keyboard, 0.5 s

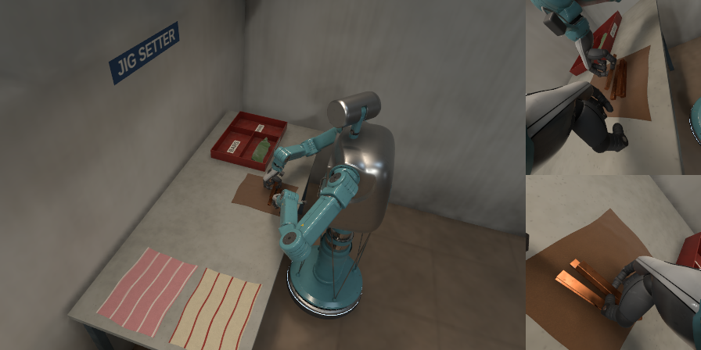R 144 1257 1323, 40 91 -11, -88 42 23, 5, tips 18 33 107, 19 59 108, 7 45 63. L 154 1237 1144, -1 100 0, 36 0 -93, 16, tips 17 -25 106, 17 -68 108, 6 -43 74. Base. Camera 1292, 4 66 75, 100 -6 0

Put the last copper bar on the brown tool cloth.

R> a4 f5 s14 k1 x5 thumb 1 0 1 index 1 -1 -1 L> d2 f1 s14 e7 x1
